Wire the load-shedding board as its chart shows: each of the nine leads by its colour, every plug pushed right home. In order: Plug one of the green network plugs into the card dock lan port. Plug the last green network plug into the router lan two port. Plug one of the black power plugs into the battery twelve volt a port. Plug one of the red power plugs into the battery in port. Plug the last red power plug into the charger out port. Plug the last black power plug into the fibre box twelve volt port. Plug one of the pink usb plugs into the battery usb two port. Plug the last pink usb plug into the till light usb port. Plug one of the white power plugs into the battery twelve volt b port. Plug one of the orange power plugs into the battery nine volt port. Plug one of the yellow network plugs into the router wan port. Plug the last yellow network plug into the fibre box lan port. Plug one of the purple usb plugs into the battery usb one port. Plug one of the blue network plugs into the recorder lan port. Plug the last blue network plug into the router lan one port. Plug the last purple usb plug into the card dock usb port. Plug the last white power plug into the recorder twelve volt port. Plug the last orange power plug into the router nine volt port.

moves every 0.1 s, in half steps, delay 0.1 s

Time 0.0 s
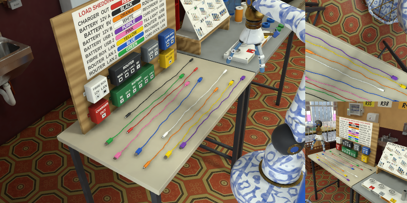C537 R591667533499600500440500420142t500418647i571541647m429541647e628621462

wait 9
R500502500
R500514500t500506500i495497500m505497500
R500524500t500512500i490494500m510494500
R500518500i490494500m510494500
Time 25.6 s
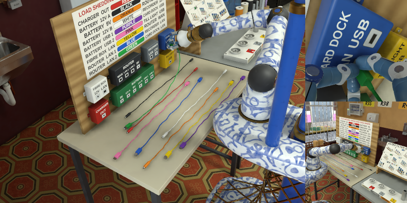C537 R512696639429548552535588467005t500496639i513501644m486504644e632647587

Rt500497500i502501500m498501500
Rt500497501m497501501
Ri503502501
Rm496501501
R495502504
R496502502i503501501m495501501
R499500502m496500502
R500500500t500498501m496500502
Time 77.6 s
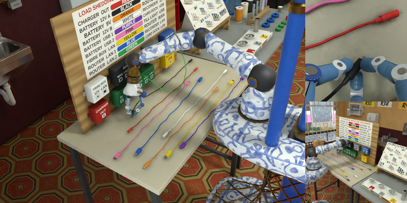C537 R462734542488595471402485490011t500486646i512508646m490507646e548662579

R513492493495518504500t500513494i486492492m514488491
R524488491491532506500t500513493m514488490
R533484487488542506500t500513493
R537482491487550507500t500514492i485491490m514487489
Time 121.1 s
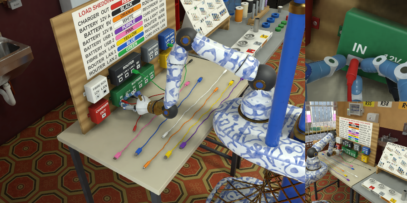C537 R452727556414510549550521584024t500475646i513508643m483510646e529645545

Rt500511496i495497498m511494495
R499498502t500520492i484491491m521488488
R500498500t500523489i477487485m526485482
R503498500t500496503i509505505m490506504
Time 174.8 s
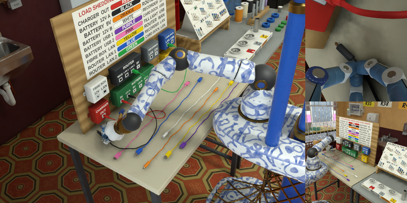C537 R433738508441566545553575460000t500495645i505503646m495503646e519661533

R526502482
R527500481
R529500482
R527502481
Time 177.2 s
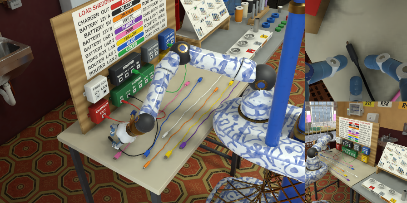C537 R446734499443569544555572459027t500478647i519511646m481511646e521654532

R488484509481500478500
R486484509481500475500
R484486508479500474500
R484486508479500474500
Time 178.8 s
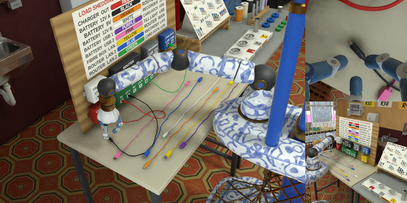C537 R439728503486598511576518438026t500479647i518510646m482510646e520662534

R500526503500538500500t500501500i499499500m501499500
R500528503500534500500t500510496i487493493m513493493
R500528503501528498500t500493505i508505506m492505506
R499520502501516498500t500503499i495497498m505498498
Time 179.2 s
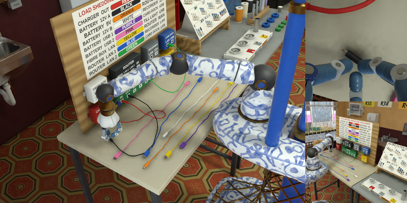C537 R439733503490598514558518421004t500488643i508504642m492504642e518665531

R500510500500506500500t500493504i508505505m492505505
R500504500
Ri507504503
hold
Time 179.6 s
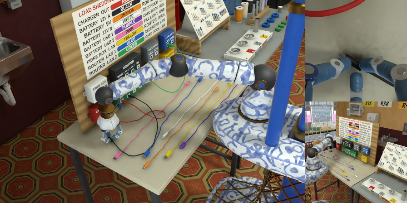C537 R439736503491598515554518418016t500483647i513508646m487508646e518667530

hold
hold
R500502500
R500504500
R500504500
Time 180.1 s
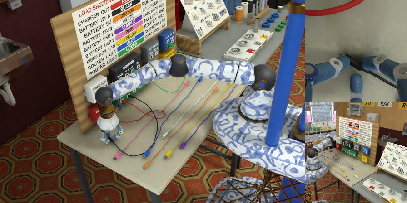C537 R439736503491598515554518418020t500482647i515509646m485509647e518667529

R501504498
R500500500
Rt500500499
hold
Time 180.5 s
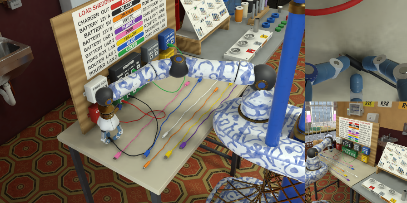C537 R439736503491598515554518418020t500482647i515509646m485509647e518667529

hold
hold
hold
Rt500500501
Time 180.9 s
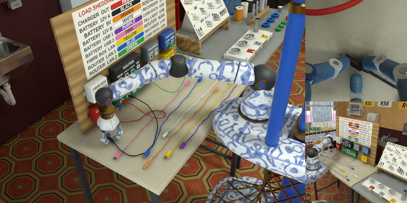C537 R439736503491598515554518418020t500482646i515509646m485509647e518667529

hold
hold
hold
R499498502
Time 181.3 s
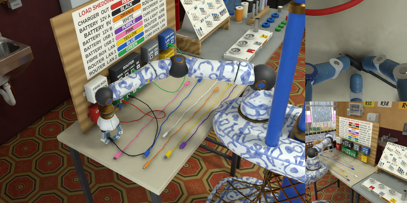C537 R439736503491598515554518418020t500482647i515509646m485509647e518667529

R498498503
R498502503
R498504503
R498506503
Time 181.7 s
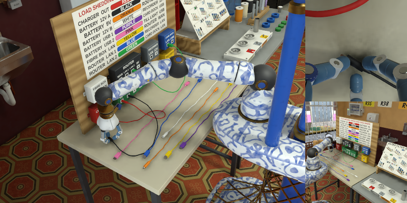C537 R438737504491598515554518418020t500482647i515509646m485509647e518667529

R499508502
R499508502
R499508502t500499500
R499508502
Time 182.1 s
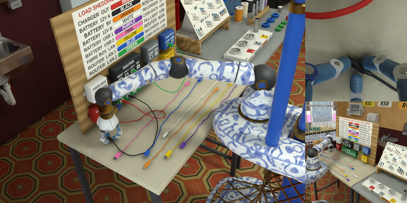C537 R438737504490598515554518418018t500484646i515509646m485509647e518668529

R498508503t500497501
R498508503
Rt500496502
R499506502
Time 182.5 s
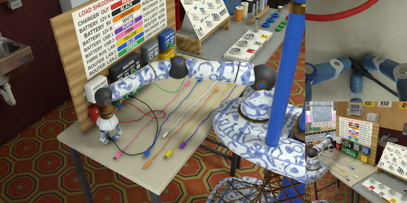C537 R438737505490598515554518418019t500483645i516509646m485509647e517668529

Rt500497502
Rt500497502
hold
Ri498499500m502498500
Rt500498501i496498500m504497500
R499506502500500500500
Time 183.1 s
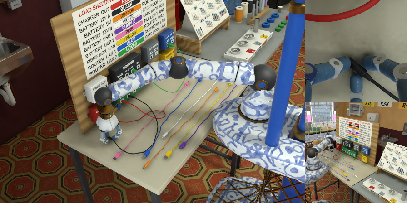C537 R438737505490598515554518418019t500483646i515509646m485509647e517668529

R499506502502500501500i496497500m505497500
R499506502503500502500i500500499m505498500
R500506500508500506500t500498501i498499499m501500499
R500506500512500507500t500502500i494497497m505498497
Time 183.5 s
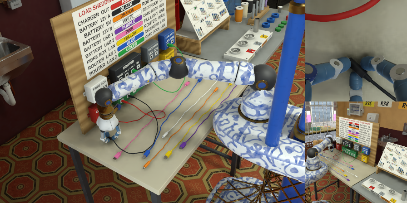C537 R437738505489598517554520418014t500483646i514507647m489506647e518668529

R503504500512500507500t500504499i491495496m506496496
R501500498512500507500
R500494500t500504498i492496496m507496496
R500488500t500505498i491496496m509496495
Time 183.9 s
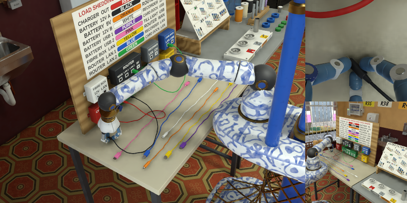C537 R437738505484595526552531420012t500484646i512507646m489505646e518666529

R500480500i491496496m510496495
R501476498t500504498i490495495m511497494
R501484498
hold
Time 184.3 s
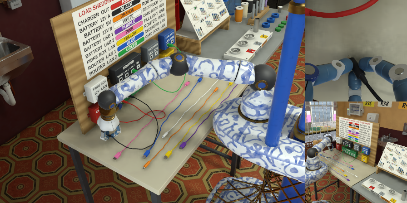C537 R437734505483595526552531421009t500486645i512506646m490504646e518664528

R499498502i489496495
R500498500
Rm511498495
hold
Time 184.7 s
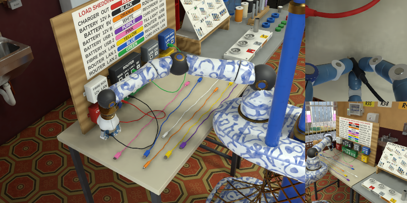C537 R437733505483595526552531421009t500486644i512506646m490504645e518663528

R502492501503498502500t500508496i483493490m517495491
R506480502508494506500t500510495i481491488m519493488
R512462504514490511500t500511495i480491487m520493488
R518440506522486517500t500510495i479490487m521492487
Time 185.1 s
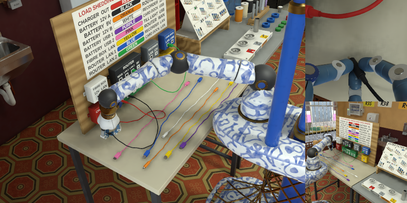C537 R438731505481594529553535423008t500487644i511506646m491504645e519661529

R524426511530482523500t500511495i478490486m522492486
R527418518533480526500t500511494i477489485m523492485
R521414526534478528500i476489484e540424523
R512414537536478532500e543430526
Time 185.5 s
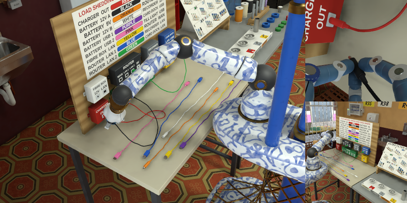C537 R442716508461581543554558439007t500488644i511506646m491504645e525645534

R500426543533478533500
R487446540527482528500m524492485
R480468533518488519500
R484486521
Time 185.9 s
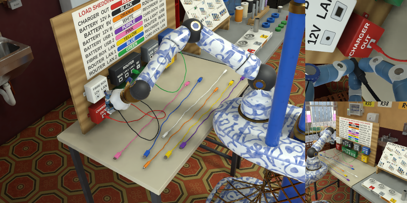C537 R442699517437558552546582464007t500489644i511506646m491504645e533633539

R490494510503498502500
R495498504i476489484m524493484
R499500502
hold
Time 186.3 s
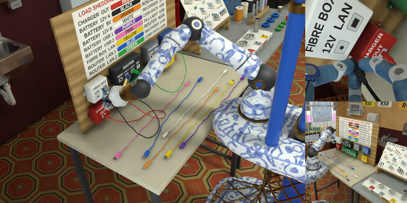C537 R439697520433553552543585469006t500489644i511506646m491504645e534632540

hold
R492498507503498500500
R485496513506494499500
R483496515506494499500
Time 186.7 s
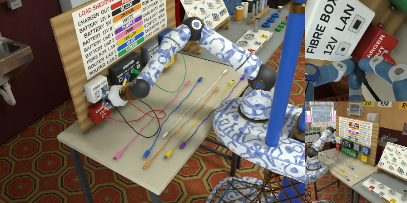C537 R438697521433552552544585471006t500489644i511506646m491504645e534632540

R487496513504496501500i475489483m525494484
R490500507
R489502504
R492502504t500510495i476490484
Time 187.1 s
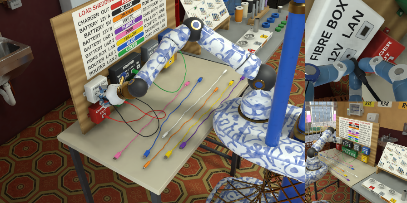C537 R435697523431551552545586474006t500489643i511506646m491504645e534633541

R494500505
hold
hold
R498502503
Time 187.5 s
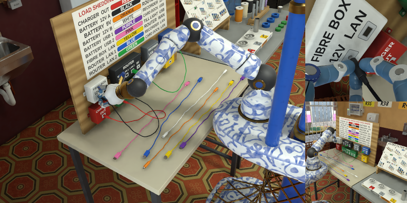C537 R434696523431551552544586474006t500490643i511507646m491505645e533633540

hold
Rt500508496m525494484
R496502505502500504500
R495502504504500508500
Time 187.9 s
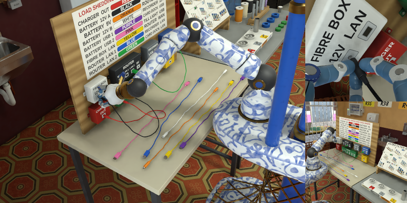C537 R434696523431551552544586475006t500490643i511507646m491505645e533633541

R494502505506500509500
R492502507507500510500t500507496i475489483
R491502508509500512500m525494484
R491502508508500509500
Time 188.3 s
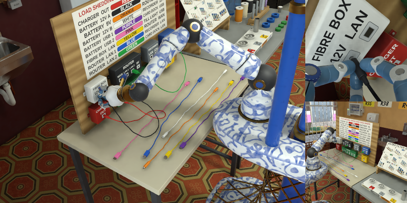C537 R433697524427543554538590479006t500490643i511508646m492505645e533634540

R490500510505500506500t500506497
R489500511
R489500511
Rt500505498
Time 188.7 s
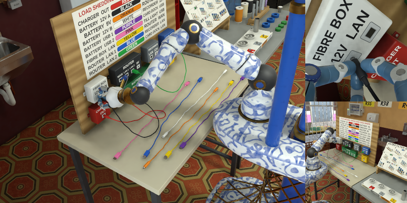C537 R433697524426539555535592481006t500491642i511509646m492506645e532635539

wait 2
Rt500507496i470483476m528491479
R490498513i469482475m529490478
R487498513t500508496i470483477
R487498513i471484478m528491480
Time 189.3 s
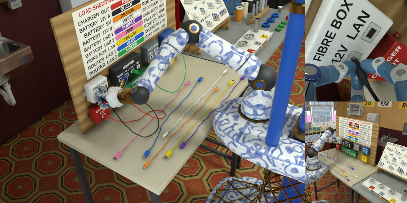C537 R433696524426539555535592481006t500491642i511509646m493506645e532635539

R486498515t500507496
R485498516i471483478
Rt500511493i474481480m524484481
hold
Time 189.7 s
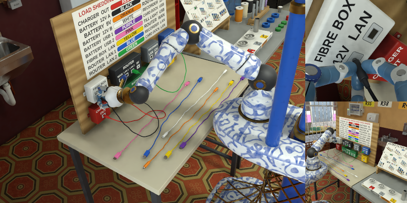C537 R432696524426539554535592481006t500493641i510510646m493507644e532635539

hold
Rt500512493i473480478m526484479
R488498516i472480477
R487498517m526484478
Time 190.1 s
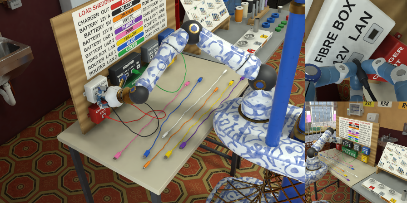C537 R432696524426539554535592481005t500493641i510510646m492505645e532635539

hold
R487500517
R485500516
R485502516
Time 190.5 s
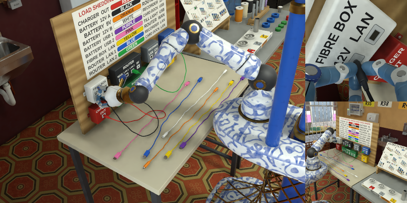C537 R432696524426539554535592481004t500493640i508512645m491504644e532635539

hold
hold
hold
hold
R496502502500500500500
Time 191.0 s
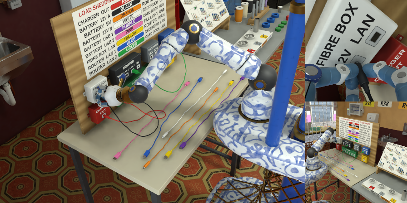C537 R431696525426539555535592482003t500495639i506514644m491498643e532635539

hold
hold
R495502504
R499500502
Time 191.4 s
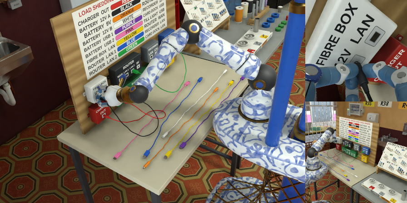C537 R432696525426539555535592482004t500495639i506514644m491498643e532635539

hold
R497502500
Rt500509494m526493480
R500500500i477476479m526493481
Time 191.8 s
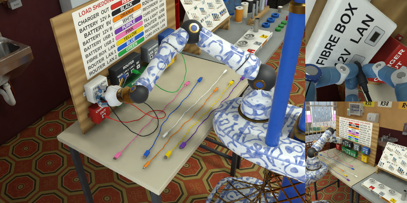C537 R432696525426539555535592482004t500494640i506514644m491498643e532635539

hold
Ri478477480m525494481
Rt500509493
Rm525495481
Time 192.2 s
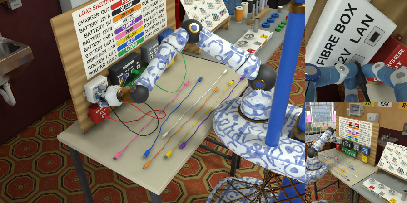C537 R432696525426539555535592482004t500494639i505513644m491497643e532635539

R495502504t500504496i486488491m513498492
R488502509t500498499i499499499m498503501
R486502512500502500500t500496500i501500500m496504502
Rt500495500i503500500m495505502
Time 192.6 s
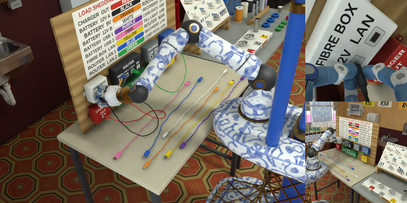C537 R431696525426539555535592482006t500493638i504515644m490497642e532635539

R494502508t500495501m494505503
Rt500484508i507493502m492514507
R498504506t500487508i508493502m492513506
R502504501502500504500
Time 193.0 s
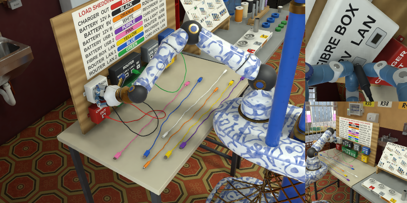C537 R431696525426539555535592482012t500487639i510513646m488503644e532635539

R506504499503502510500t500491506m497504501
R512504497505502514500t500493505
R518504493506500515500t500496504
R520504490508500516500t500503499i491495495m511494495
